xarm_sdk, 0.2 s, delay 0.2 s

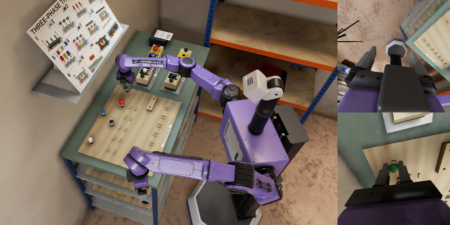R 569 -556 72, 0 -1 -100, -87 49 0, 28. L 565 160 320, 0 0 -100, 0 -100 0, 94. Base. Camera 569 610 1397, -13 -58 -81, -98 18 3
right.set_servo_cartesian([569.3, -556.5, 72.0, -179.7, -0.2, -119.2])
right.set_gripper_position(252)
left.set_servo_cartesian([564.9, 160.5, 319.5, -180.0, 0.0, 0.0])
left.set_gripper_position(850)
base.move(0.0, 0.0, 0.0)

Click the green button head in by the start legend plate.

right.set_servo_cartesian([489.8, -579.2, 157.1, -179.8, -0.2, -119.2])
right.set_gripper_position(166)
left.set_servo_cartesian([564.3, 160.9, 319.8, -180.0, 0.0, 0.0])
